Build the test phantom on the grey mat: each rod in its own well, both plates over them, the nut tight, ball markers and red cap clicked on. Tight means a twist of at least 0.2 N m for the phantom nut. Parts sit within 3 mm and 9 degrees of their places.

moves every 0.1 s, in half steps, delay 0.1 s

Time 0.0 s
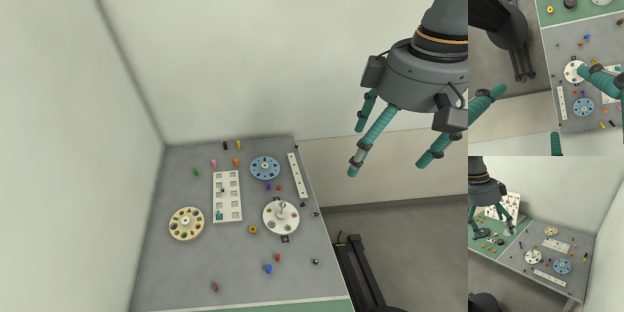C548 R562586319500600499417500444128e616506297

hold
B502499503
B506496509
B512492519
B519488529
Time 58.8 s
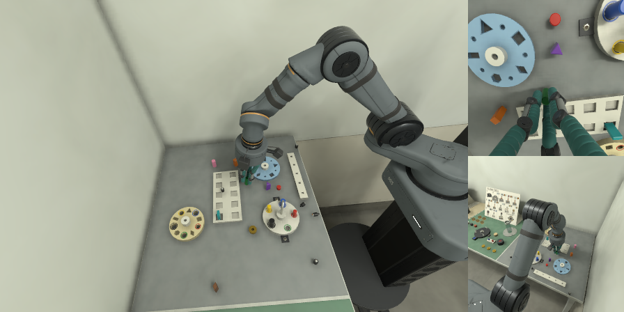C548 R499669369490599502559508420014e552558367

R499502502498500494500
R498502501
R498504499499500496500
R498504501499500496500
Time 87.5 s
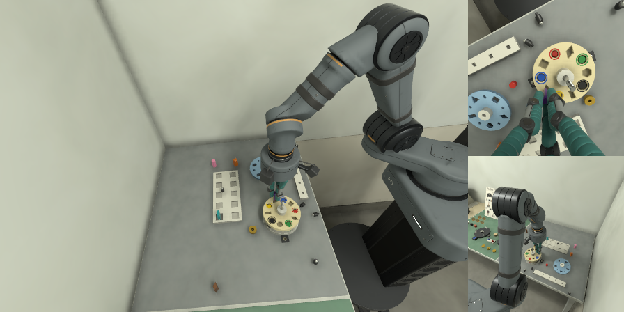C548 R521658344500600500535500406009e566546354

hold
R500506500
R500512500
R500512500
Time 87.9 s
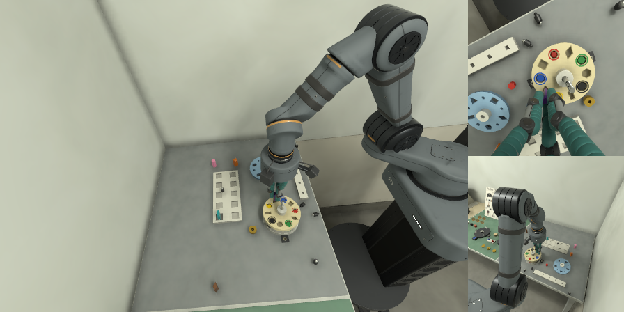C548 R522659344500600500535500406009e565547354

R498510501
R500512500
R500514500
R500510500
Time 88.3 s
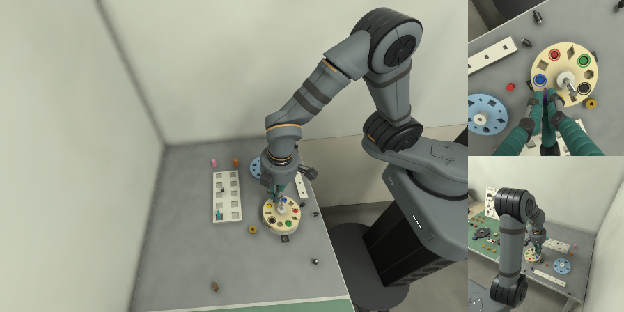C548 R521662344500600500535500406009e563548354

hold
hold
R500498500500498500509
R500500500
hold
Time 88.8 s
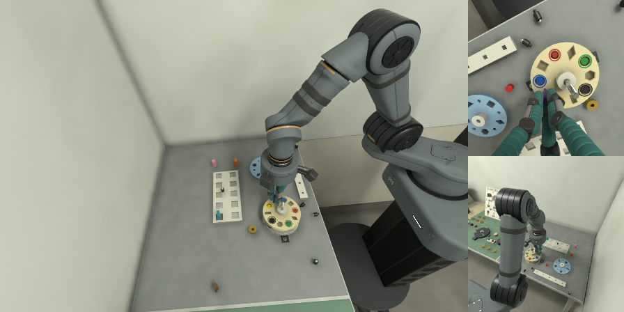C548 R521662344500600500536500407011e563548354

hold
R500496500
R500482500
R499470502500500500517
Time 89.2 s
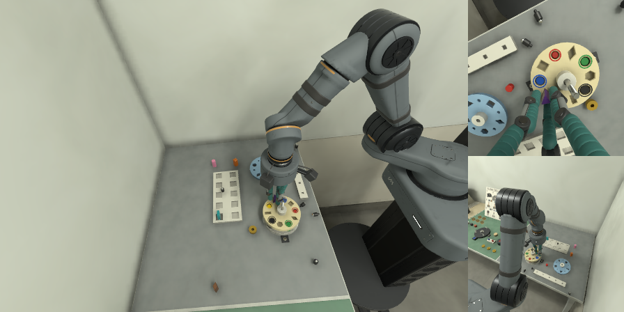C548 R521661344500600500536500407018e564547354

R489472518500502500500
R475480536
R460490562500504500500
R450496577500504500500
